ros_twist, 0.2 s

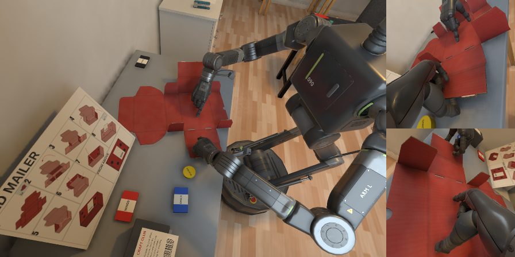R 417 -199 772, 0 -1 -100, 53 85 -1, 75, tips 15 -14 121, 15 108 123, 6 44 74, -10 40 66, -21 39 59. L 465 54 774, 6 -17 -98, -29 94 -18, 21, tips 16 -21 106, 17 -71 107, 6 -43 73, -10 -40 65, -21 -39 59. Base. Camera 651 392 1503, -19 -53 -83, -98 18 10

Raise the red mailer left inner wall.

right_twist: {linear: {x: 0.000, y: 0.000, z: 0.000}, angular: {x: 0.00, y: 0.00, z: 0.00}}
right_gripper: {position: 0.060}
right_thumb: {thumb_x: 0.000, thumb_y: 0.000, thumb_z: 0.000}
right_index: {index_x: 0.000, index_y: 0.000, index_z: 0.000}
right_middle: {middle_x: 0.000, middle_y: 0.000, middle_z: 0.000}
right_ring: {ring_x: 0.000, ring_y: 0.000, ring_z: 0.000}
right_little: {little_x: 0.000, little_y: 0.000, little_z: 0.000}
left_twist: {linear: {x: -0.010, y: -0.057, z: 0.078}, angular: {x: 0.14, y: 0.08, z: -0.16}}
left_gripper: {position: 0.005}
left_thumb: {thumb_x: 0.001, thumb_y: -0.030, thumb_z: -0.008}
left_index: {index_x: 0.005, index_y: 0.033, index_z: -0.011}
left_middle: {middle_x: 0.000, middle_y: 0.000, middle_z: -0.006}
left_ring: {ring_x: 0.000, ring_y: 0.000, ring_z: -0.006}
left_little: {little_x: 0.005, little_y: 0.000, little_z: -0.008}
cmd_vel: {linear: {x: 0.000, y: 0.000}, angular: {z: 0.00}}
